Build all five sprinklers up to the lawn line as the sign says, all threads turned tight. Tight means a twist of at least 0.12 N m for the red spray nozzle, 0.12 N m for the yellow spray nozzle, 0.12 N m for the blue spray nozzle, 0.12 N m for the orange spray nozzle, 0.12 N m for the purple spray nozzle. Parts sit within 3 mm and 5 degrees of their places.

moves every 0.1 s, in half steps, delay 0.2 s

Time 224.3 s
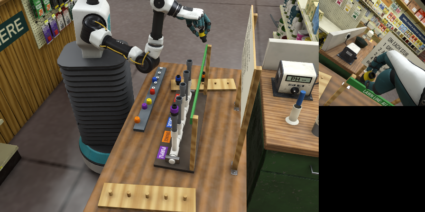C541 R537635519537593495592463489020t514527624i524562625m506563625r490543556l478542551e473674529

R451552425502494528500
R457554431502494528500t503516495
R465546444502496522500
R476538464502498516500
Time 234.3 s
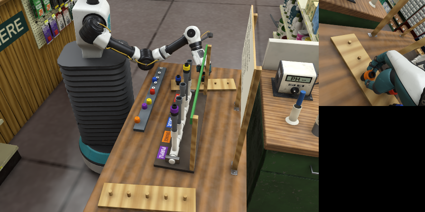C541 R552709558500600500545500411020t515529624i524564625m506564625r490540559l479540553e474702589

R534416478498498500500r499501499l500501499
R546406469498496498500
R552400463498496498500
R554400461t501517495r500501499
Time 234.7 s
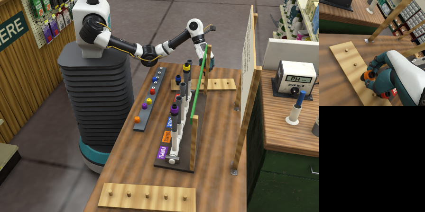C541 R557695555500600499546500411020t515529624i524564625m506564625r490541557l479541551e482690585

R547400455498496498500
R537398450
R519400442
R501400434500498498500
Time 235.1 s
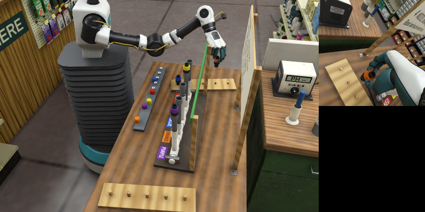C541 R569673545500600498548499412020t514529624i524564625m506564625r490542556l478542551e490668578

R483406428
R469412426
R455420425
R445424425
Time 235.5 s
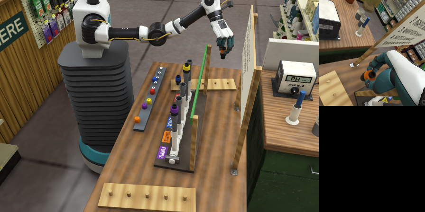C541 R568657532501600499549499413020t514529624i524564625m506564625r490542556l478542551e491652570

R439432423
R435440421498498500500
R431446417
R429456415500496500500
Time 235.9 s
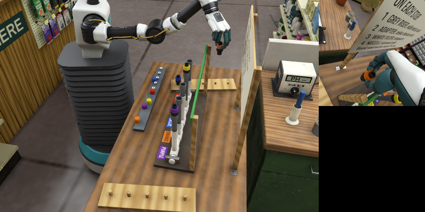C541 R556641513501600498549498413020t514529624i524564625m506564625r490542556l478542551e490647559

R427464413
R427474411500496500500
R427484409500496502500
R429494409500494502500
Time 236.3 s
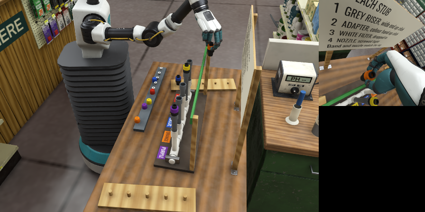C541 R544635497501600499551498414020t514529624i524564625m506564625r490542556l478542551e486645547

R429502409500494500500
R429510409500494500500
R429520409500494500500
R429528411500492500500
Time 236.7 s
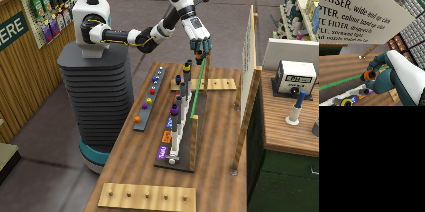C541 R528635475500600499555499416020t514529624i524564625m506564625r490542556l478542551e479647532

R435538417500494500500
R443550427500494500500
R457554449t503517495i498491497r500501499
R474548472500498500500
